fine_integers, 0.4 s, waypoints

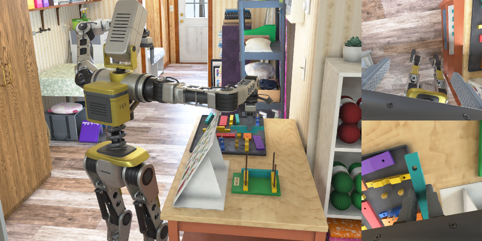R 316 -503 157, 1 0 -100, -93 -38 -1, 17. L 381 134 403, 0 0 -100, 0 -100 0, 110. Base. Camera -1282 -1118 797, 80 49 -34, 52 -86 -3
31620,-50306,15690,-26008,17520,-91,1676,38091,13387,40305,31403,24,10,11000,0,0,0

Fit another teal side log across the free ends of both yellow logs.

18995,-58951,16814,-26002,17675,53,0,38082,13379,40337,31409,17,25,11000,-15,0,0
